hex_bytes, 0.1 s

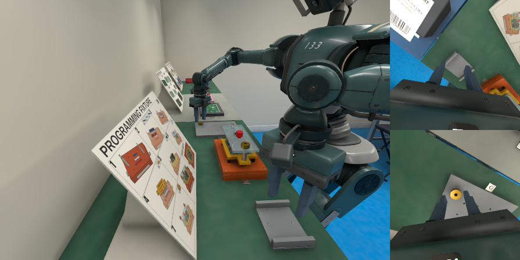R 21 348 935, 0 100 0, 76 0 65, 41. L 163 257 259, 0 100 0, -54 0 84, 45. Base. Camera 400, -1 41 91, 100 2 0

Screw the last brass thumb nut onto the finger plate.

7F37FA82E7FE800739A1B800800800800800800976800800800
